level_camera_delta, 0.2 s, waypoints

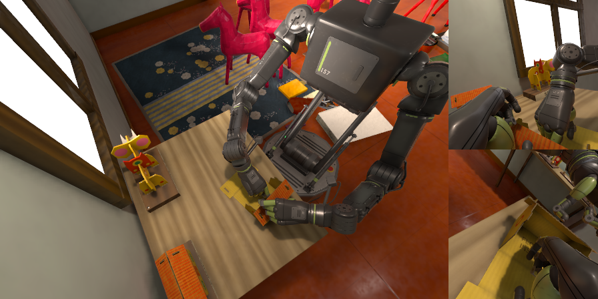R 73 791 277, -3 100 3, 67 5 -74, 31, tips 16 18 106, 15 83 110, 6 44 74, -10 40 66, -22 39 60. L 103 690 199, -52 73 45, 85 50 19, 31, tips 14 -13 108, 16 -76 107, 6 -43 74, -10 -40 66, -22 -39 59. Base. Camera 806, -5 86 50, 100 6 0

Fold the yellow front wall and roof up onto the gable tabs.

R470497525495529498497t500500500i501495498m500500500r500500500l500500500 L517508500515477483496t502496499i500500500m500500500r500500500l500500500 B500500500
